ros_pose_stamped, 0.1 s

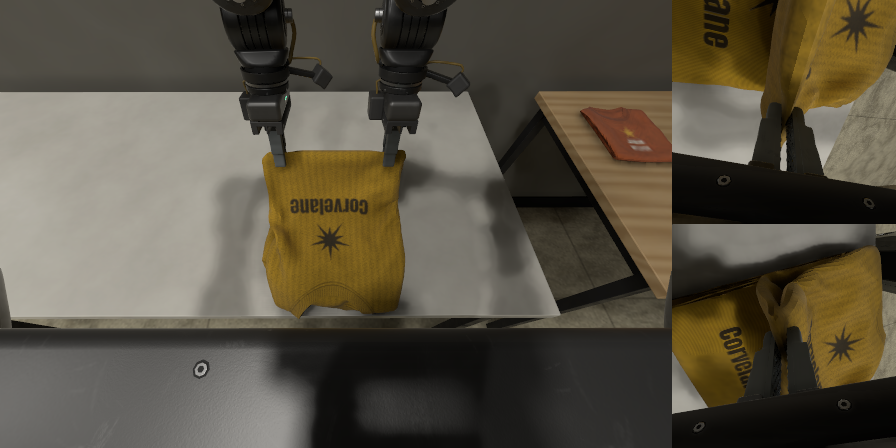R 466 -98 203, -25 0 -97, -97 0 25, 8. L 465 103 203, -25 0 -97, -97 -1 25, 7. Base. Head 0 60. Camera 116 0 562, 50 0 -87, 0 -100 0
right_pose: {position: {x: 0.4655, y: -0.0979, z: 0.2034}, orientation: {x: 0.703, y: -0.700, z: -0.088, w: 0.088}}
right_gripper: {position: 0.0076}
left_pose: {position: {x: 0.4650, y: 0.1031, z: 0.2029}, orientation: {x: 0.704, y: -0.699, z: -0.088, w: 0.089}}
left_gripper: {position: 0.0068}
base: {forward: 0.0000, left: 0.0000, turn_left: 0.000}
head: {pan: -0.001, tilt: 1.050}

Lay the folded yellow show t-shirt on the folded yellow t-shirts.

right_pose: {position: {x: 0.4818, y: -0.0979, z: 0.1878}, orientation: {x: 0.703, y: -0.700, z: -0.091, w: 0.091}}
right_gripper: {position: 0.0044}
left_pose: {position: {x: 0.4813, y: 0.1031, z: 0.1874}, orientation: {x: 0.700, y: -0.702, z: -0.091, w: 0.092}}
left_gripper: {position: 0.0042}
base: {forward: 0.0001, left: 0.0000, turn_left: 0.000}
